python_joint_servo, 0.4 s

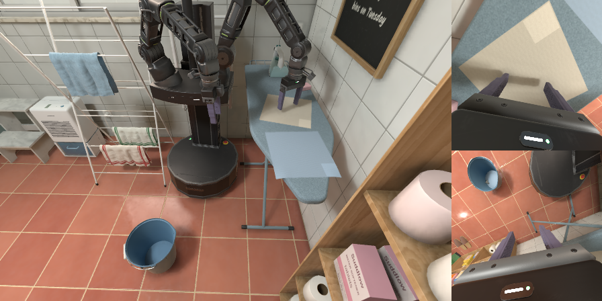R joints -54 51 -8 76 -4 64 -35, 428 222 960, 1 10 -100, -100 8 0, 62. L joints 90 -6 24 120 -8 47 -24, 205 546 909, 0 0 -100, 60 -80 0, 90. Torso joints 537. Camera 1143 380 1467, -71 -12 -70, -16 99 -1
right.servo_j([-0.939, 0.898, -0.139, 1.318, -0.072, 1.111, -0.612])
right.gripper.move(0.062)
left.servo_j([1.566, -0.098, 0.425, 2.098, -0.141, 0.814, -0.418])
left.gripper.move(0.090)
torso.move(0.537)

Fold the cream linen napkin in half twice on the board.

right.servo_j([-0.938, 0.900, -0.139, 1.318, -0.072, 1.109, -0.612])
left.servo_j([1.662, -0.160, 0.507, 2.068, -0.078, 0.891, -0.470])
left.gripper.move(0.087)
torso.move(0.538)
